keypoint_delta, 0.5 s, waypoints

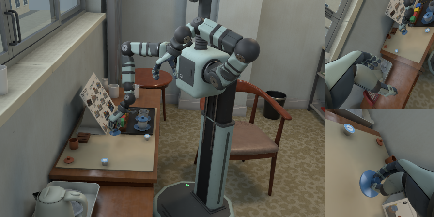R -239 952 1726, 0 100 0, -87 0 -48, 9, tips 12 29 104, 19 51 105, 5 50 105, -8 35 48. L 37 478 1352, 17 98 -6, 92 -18 -35, 70, tips 13 2 105, 17 -81 105, 3 -81 105, -11 -81 102. Base. Camera 1678, 2 42 91, 100 -4 0

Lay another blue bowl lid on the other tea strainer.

R549477598493500495509500504t500509497i499496498m500495498r499501499 L500500501504499498496500501t500501500i500500500m500500500r500500500 B500500500
